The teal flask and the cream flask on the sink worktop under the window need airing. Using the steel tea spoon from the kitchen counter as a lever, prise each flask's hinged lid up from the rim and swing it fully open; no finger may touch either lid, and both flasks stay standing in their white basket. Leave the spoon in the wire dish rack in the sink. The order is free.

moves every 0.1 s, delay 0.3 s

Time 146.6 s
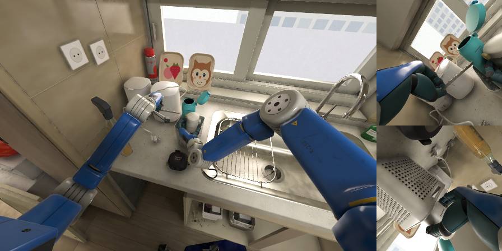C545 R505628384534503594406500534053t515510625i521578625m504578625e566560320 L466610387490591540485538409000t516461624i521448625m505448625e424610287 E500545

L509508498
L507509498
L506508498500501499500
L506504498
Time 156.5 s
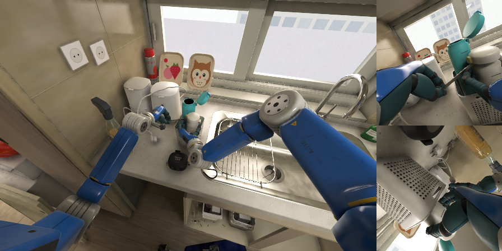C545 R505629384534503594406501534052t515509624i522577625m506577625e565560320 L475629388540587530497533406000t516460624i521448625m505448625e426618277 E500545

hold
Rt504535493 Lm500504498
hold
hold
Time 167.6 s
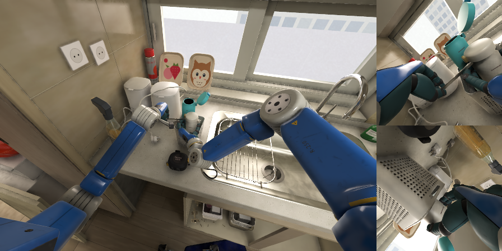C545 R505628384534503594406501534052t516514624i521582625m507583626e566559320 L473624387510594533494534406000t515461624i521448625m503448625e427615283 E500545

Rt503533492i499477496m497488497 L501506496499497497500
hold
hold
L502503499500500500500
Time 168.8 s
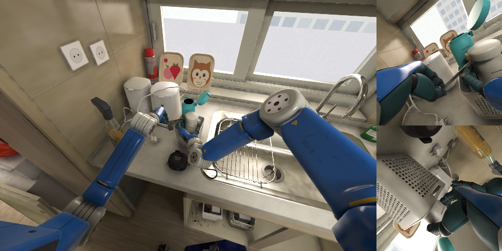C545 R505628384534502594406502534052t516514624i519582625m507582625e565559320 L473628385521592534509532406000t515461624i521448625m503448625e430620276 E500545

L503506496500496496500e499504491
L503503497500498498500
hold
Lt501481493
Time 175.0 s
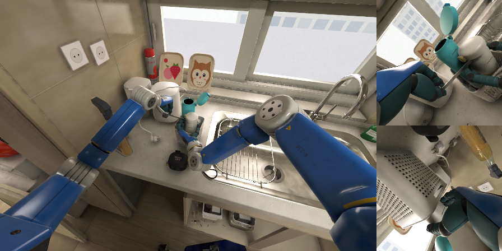C545 R505628384534493594406500534052t516514624i521581625m504582625e564563319 L475621393498598518457516411000t514461624i521448625m504448625e424600297 E500545

L501505500497500495500
L501507499497500493500
L501508499497499492500
L501508498497499493500
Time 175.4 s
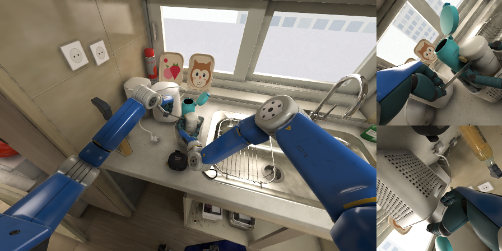C545 R505628384534493594406500534052t516514624i521581625m504582625e563563319 L475621394498598518457515411000t514461624i521448625m504448625e425599298 E500545

L501506499497500494500
L502504499
L502503499499500499500
hold
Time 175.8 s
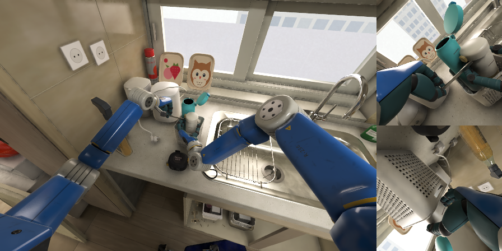C545 R505628384534493594406500534052t516514624i521581625m504582625e564563319 L475624394509599513459516410000t514461624i521448625m504448625e425601296 E500545

L502501498
hold
L502500498
L502498498501500503500
L502496497503499506500
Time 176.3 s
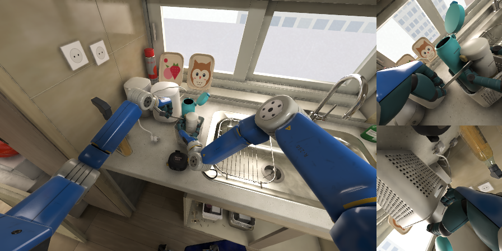C545 R505628384534493594406500534052t516514624i521581625m505582625e563563319 L475625394512599511460515410000t514461624i521448625m504448625e425601296 E500545

L502493496505497509500
L502490495505497512500
L502489495506497514500
L502489496506497514500
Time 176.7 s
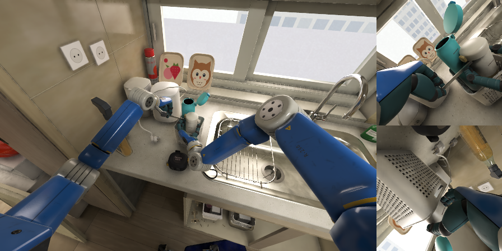C545 R505628384534493594406500534052t516514624i521581625m504582625e564563319 L475623394506599514460515410000t514461624i521448625m504448625e425601296 E500545

L502491496505497512500
L501492497504497510500
L501496500503498506500
L502499501
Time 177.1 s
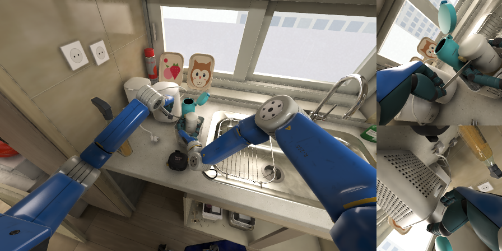C545 R505628384534493594406500534052t516514624i521581625m504582625e563563319 L475619393488597521461515409000t515461624i521448625m504448625e425600298 E500545

L502502501499500498500m501508496
L501504500498500495500
L500506499497500493500
L500507498497500492500
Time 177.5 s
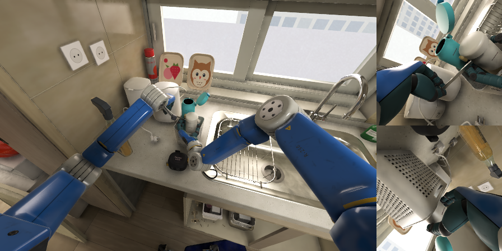C545 R505628384534493594406500534052t516514624i521581625m504582625e563563319 L474617393479594525462516409000t515461624i521448625m504448625e426599299 E500545

L501506499497500492500e488502494
L501507499497500492500
L501508499497500491500
L500510499496500490500
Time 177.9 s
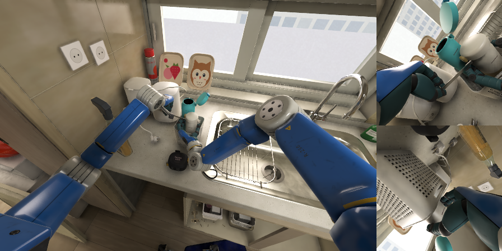C545 R505628384534493594406500534052t516514624i521581625m504582625e563563319 L474619393489597521464516408000t515461624i521448625m504448625e426600298 E500545

L501509500497500491500
L501507499497500492500
L501506499498500494500
L501505499499500496500
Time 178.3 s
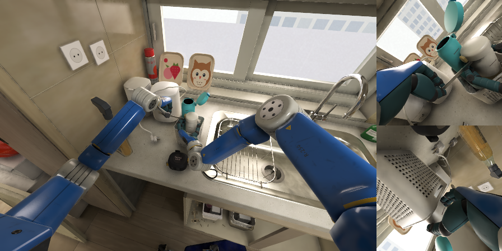C545 R505628384534493594406500534052t516514624i521581625m504582625e564563319 L474622393501599516466516407000t515461624i521448625m504448625e424601296 E500545

hold
hold
hold
L502503498499499498500
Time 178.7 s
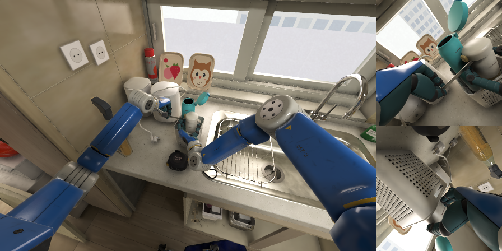C545 R505628384534493594406500534052t516514624i521581625m505582625e564563319 L474624393511598514467516407000t515461624i521448625m504448625e424603295 E500545

L502505497497498496500
L501508496496497493500
L501510495496496491500
L501512495496495489500
L501512496496496489500
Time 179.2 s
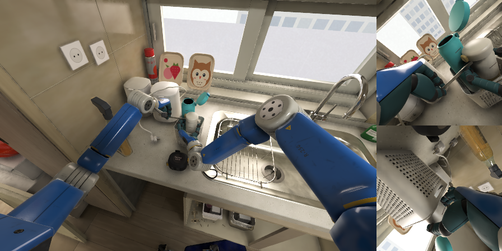C545 R505628384534493594406500534052t516514624i521581625m505582625e563563319 L475625393514598512469516406000t514461624i521448625m504448625e424603294 E500545

L502511496497497490500
L503510496497498492500
L503508497498499494500
L502505498499499496500
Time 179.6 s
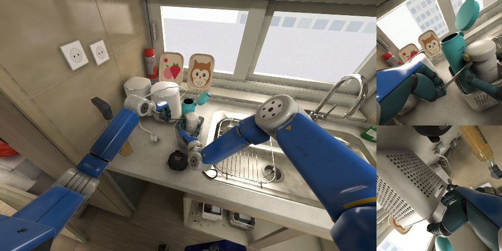C545 R505628384534493594406501534052t515514624i520581625m506582625e564563319 L475629391528596508477514404000t514461624i521448625m504448625e425606291 E500545

hold
hold
hold
L503499499501500501500
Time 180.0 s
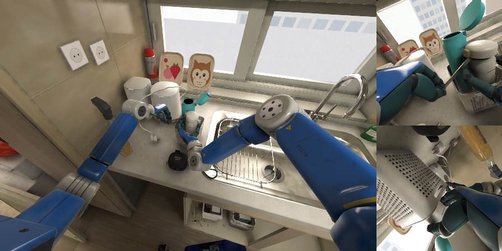C545 R505628384534493594406500534052t515514624i521581625m505582625e564563319 L475632391537593505481513403000t515461624i521448625m504448626e425609289 E500545

L504497499502500501500
L507494499503499501500
L509493498503497501500t504481492m501509495
L511491496504496501500
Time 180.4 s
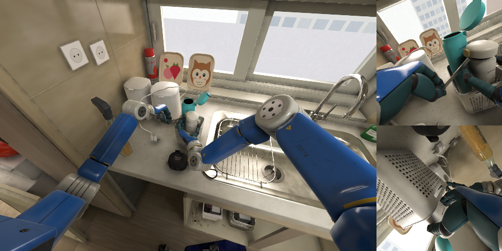C545 R505628384534493594406500534052t515514624i521581625m504582625e564563319 L476631391537593506481514403000t515461624i521448625m504448626e425609289 E500545

L512490495505495501500
L511488495505495503500
L510486494504496505500
L508484494503496508500m499507496
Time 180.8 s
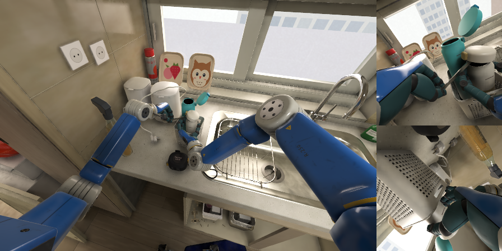C545 R505628384534493594406500534052t515514624i521581625m504582625e564563319 L479628390536593513485519403000t515461624i521448625m505448625e427610288 E500545

L507483494502495510500
L505483494501495511500
L504486495501496510500
L504490496500497507500
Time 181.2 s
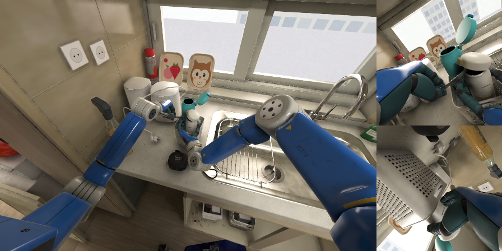C545 R505628384534493594406500534052t515514624i521581625m504582625e564563319 L481623389528594519490523403000t515461624i521448625m505448625e429611288 E500545

L502494497500498505500
L502497498
hold
Rt503533492m498489498
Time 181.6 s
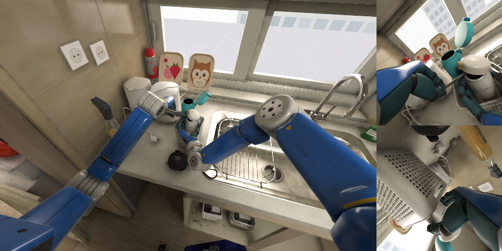C545 R505628384534493594406500534052t515514624i521581625m504582625e563563319 L482616387513597522493523403000t515461624i521448625m503449624e431609291 E500545

hold
hold
L498503499500500496500
L494507499502501492500
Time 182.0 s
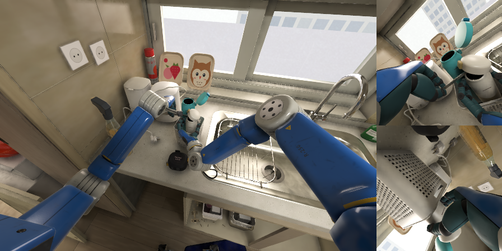C545 R505628384534493594406500534052t515514624i521581625m504582625e563563319 L482616387511597522493523403000t515461624i521448625m503449624e431608292 E500545

L489511499503502488500
L487513499504502484500
L489514500504501483500
L493514500502500483500
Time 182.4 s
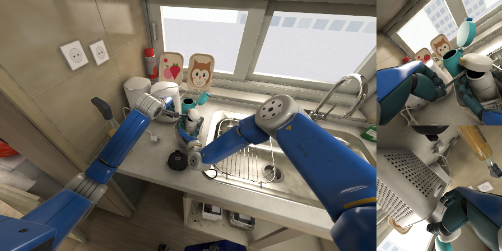C545 R505628384534493594406500534052t516514624i522581625m501581625e563563319 L480618387519595524494525403000t515461624i521448625m503449624e429610290 E500545

L498514499501500482500
L502514499500500482500
L503514499499500483500
Rt501534492m502491498 L503514499499500483500
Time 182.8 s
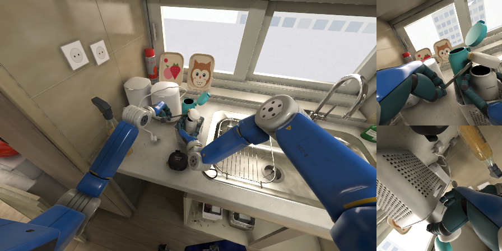C545 R505628384534493594406500534052t516514624i522581625m501581625e564563320 L477623388542586527500530405000t515461624i521448625m503448625e427616281 E500545

L502512499500500484500
L503511499500500487500
L503508499500500491500
L502505499500500494500
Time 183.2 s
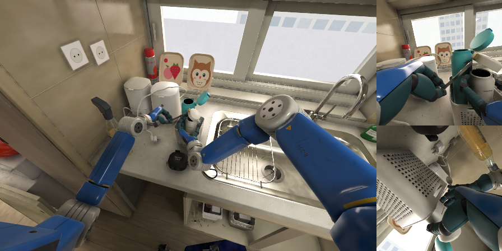C545 R505628384534493594406499534052t516514624i522582625m502581625e564563320 L478628388563573527507529404000t515461624i521448625m503448625e427619275 E500545

hold
hold
hold
L505500499499502502500
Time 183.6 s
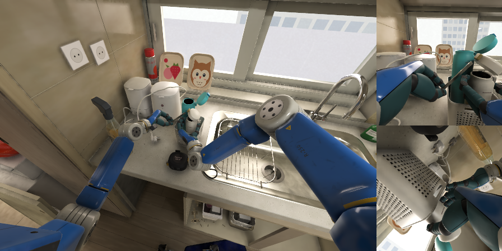C545 R505627384534493594406499534052t516515624i522582625m502581625e564563320 L478630388572564527511528405000t515461624i521448625m503448625e427621273 E500545

L508499501498504503500
L510497502497506505500
L511495502497507506500
Rt500533491i499477496m502490498 L508493500499504507500
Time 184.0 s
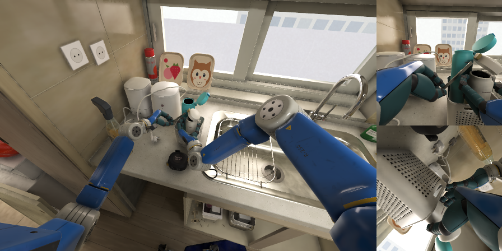C545 R505627384534493594406499534052t516515624i522582625m502581625e564563320 L479630388572565525509527404000t515461624i521448625m503448625e427621274 E500545

L505489499500501508500
L503486498501500510500
L503485497501500511500t502480492i498514493
L503485497501500512500
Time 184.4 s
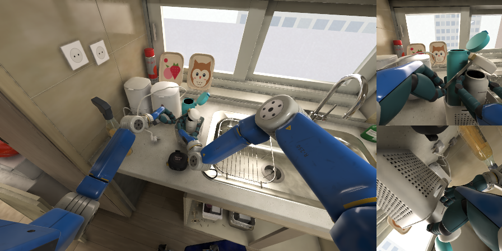C545 R505628384534493594406499534052t516515624i522582625m502581625e564563319 L482628389567572518500525403000t515461624i521448625m503448625e426617279 E500545

L504484498501500513500
L505485498501500513500i502512495
L505484497501500513500
L506485497501500514500
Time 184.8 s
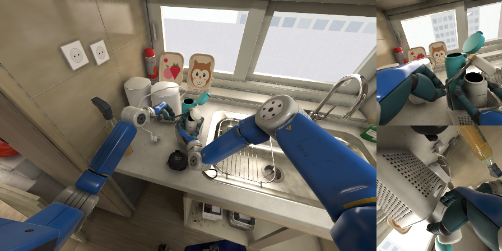C545 R505627384534493594406499534052t516515624i522582625m503581625e564563320 L482622388554582520496526403000t514461624i517448625m503449625e425614282 E500545

L507485497501499514500
L508486497501499514500i500514494
L509485497501500514500
L508487497500500513500
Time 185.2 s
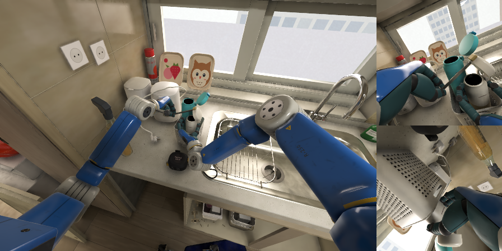C545 R505627384534493594406499534052t516515624i522582625m503581625e564563320 L483615388537591521491526404000t514461624i520448625m503448625e425610288 E500545

L508489497500500511500
L506493497500500507500
L505496498500500504500
L503499499500500502500
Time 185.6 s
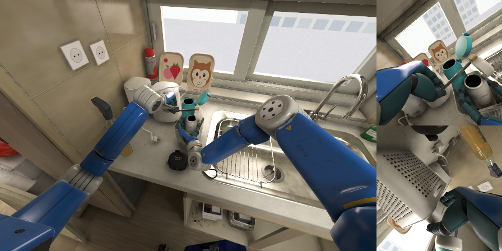C545 R505627384534493594406499534052t516515624i522582625m503581625e564563320 L484610387518596522487524404000t514461624i519448625m503448625e427605294 E500545

hold
hold
hold
hold
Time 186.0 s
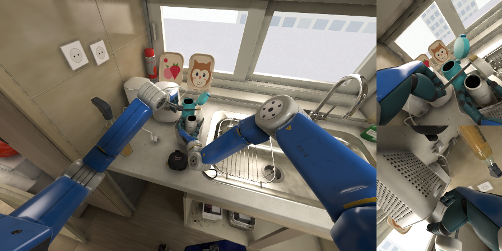C545 R505627384534493594406499534052t516515624i522582625m503581625e563563320 L485608386513597522486524404000t514461624i519448625m503448625e428602297 E500545

L504498499501500504500
L507496498502500508500
L512493497502500512500
Rt499533492m502489498 L515492496502500515500
L518491496503500516500
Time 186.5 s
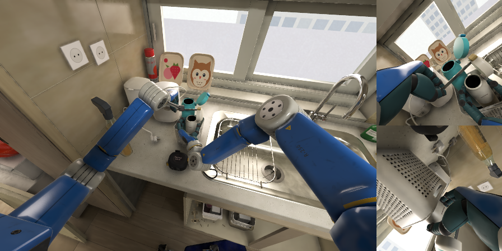C545 R505627384534493594406499534052t516515624i522582625m503581625e564563320 L486607386509597523485524404000t514461624i519448625m503448625e428602297 E500545

L519493496502500516500
L518497496501500512500
L516500496501500509500
L513502496501500507500
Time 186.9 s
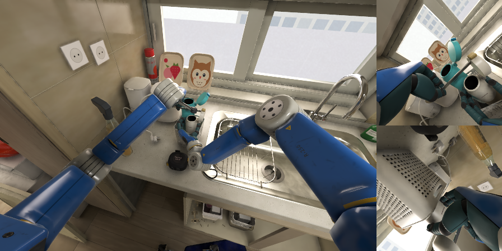C545 R505627384534493594406499534052t516515624i522582625m503581625e564563320 L490604385491596526480524405000t514461624i519448625m503448625e433597302 E500545

L510502497501500505500
L507502498501500503500
Le489498499
L498500500500500499500t502480492m501506498
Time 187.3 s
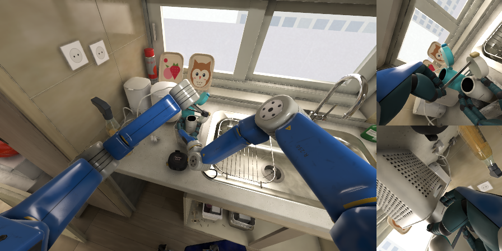C545 R504627384534493594406499534052t516515624i522582625m503581625e563563320 L496603384476593528477522405000t514461624i519448625m503448625e439594306 E500545

L491498502499500497500
L486497503499500496500
L484496504499500496500
L488497502499500497500
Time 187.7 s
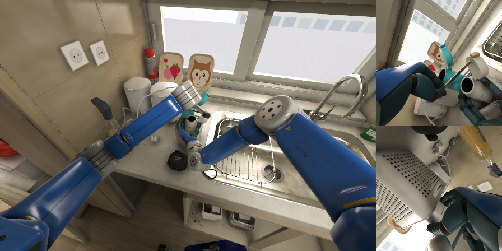C545 R504628384534493594406499534052t516515624i522582625m503581625e563564319 L496603384475593528477523405000t514461624i519448625m503448625e439593306 E500545

L493498501500500498500
L498500501
hold
L502501500500500500500
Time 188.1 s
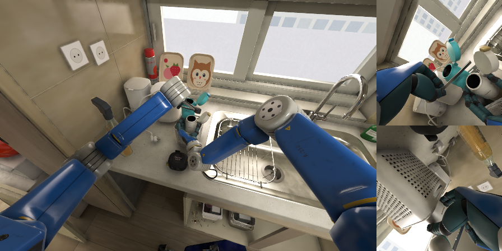C545 R504628384534493594406499534052t515515624i522582625m503581625e563564319 L490602385481594527478523405000t514461624i519448625m504448626e435593305 E500545

L502500499
Rt499525494i498482497m502492498 L502500499
Rt500509499i499494500m501497500
Rt500499500i500501500m500501500
Rt500497500i501503500m500503500
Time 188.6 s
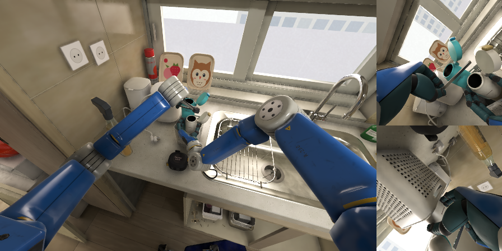C545 R504628384534493594406499534052t515515624i522582625m503581625e563563319 L489602386481594527478523405000t514461624i519448625m504448626e433594305 E500545

Rt500495500i501505500m500505500
Rt500485500i500514500m501514500
Rt500485499i499510500m501510500
Rt499487499i499504500m501504500
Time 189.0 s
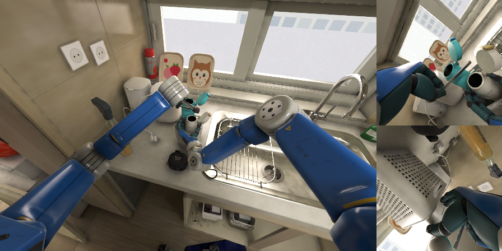C545 R505628384534493594406499534056t516512624i522584626m503583625e563563319 L489601386481594527478523405000t514461624i519448625m504448626e434594305 E500545

hold
R502499498i500498500
Rt498500500
R503500499t498501500
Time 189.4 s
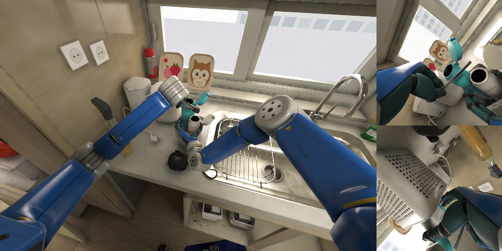C545 R505628384534493594406500534082t516498624i521595626m504594625e563563319 L489601385481594527478523405000t514461624i519448625m504448626e433593305 E500545

R503500499t498503500
Rt498504500
R502500498
Rt498503500
